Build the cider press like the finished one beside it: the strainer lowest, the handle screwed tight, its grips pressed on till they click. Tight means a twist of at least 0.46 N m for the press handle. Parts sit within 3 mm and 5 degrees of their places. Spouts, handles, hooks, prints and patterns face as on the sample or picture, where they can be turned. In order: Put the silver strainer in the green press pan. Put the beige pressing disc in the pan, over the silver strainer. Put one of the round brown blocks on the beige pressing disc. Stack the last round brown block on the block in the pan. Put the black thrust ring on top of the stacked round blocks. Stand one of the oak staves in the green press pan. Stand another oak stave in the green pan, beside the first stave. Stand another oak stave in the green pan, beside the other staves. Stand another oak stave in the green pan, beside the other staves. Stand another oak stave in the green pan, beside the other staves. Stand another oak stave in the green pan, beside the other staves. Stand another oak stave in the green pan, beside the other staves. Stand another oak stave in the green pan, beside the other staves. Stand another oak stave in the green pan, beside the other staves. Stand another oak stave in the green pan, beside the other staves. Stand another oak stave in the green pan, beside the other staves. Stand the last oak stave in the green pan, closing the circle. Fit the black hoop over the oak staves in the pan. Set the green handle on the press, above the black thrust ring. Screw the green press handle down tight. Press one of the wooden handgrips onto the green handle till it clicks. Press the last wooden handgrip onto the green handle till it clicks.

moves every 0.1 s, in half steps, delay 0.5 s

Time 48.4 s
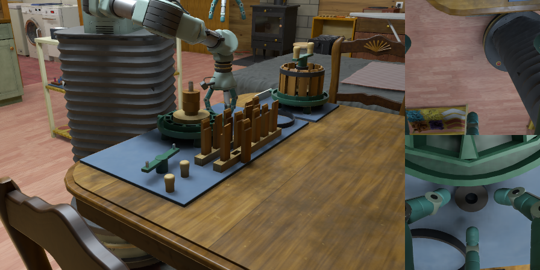C522 R516612568500600500478500598058t500463647i532518647m468519647e472528519 L523541670500600500480500402142t500582647i571459647m429459647e506485738

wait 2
R499504498t500501500i499499500m501500500
R499512498t500505499i494497499m506497499
R499524498t500501500i499500500m501500500
R497534499t500501500m501499500
R497534499i502501500
R497526499
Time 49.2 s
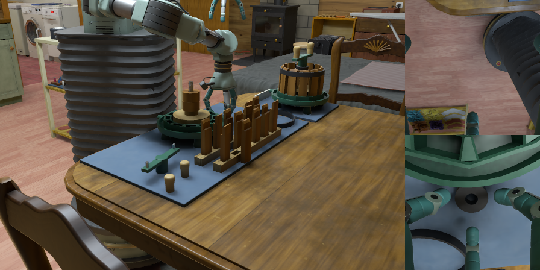C522 R516613568500600500478500598058t500463647i532518647m468519647e472528519 L523541670500600500480500402142t500582647i571459647m429459647e506485738

R497514499
hold
hold
Rt500505500i497498500m504498500
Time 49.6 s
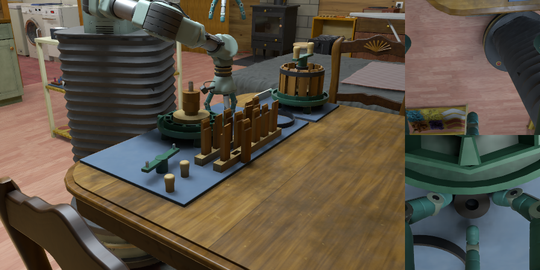C522 R516618568500600500478500598054t500465647i530518647m470517646e472532520 L523541670500600500480500402142t500582647i571459647m429459647e506485738

Ri496498500
Rt500505500m504498500
Rt500505500i496498500m504498500
Rt500500499i496498500m504498500
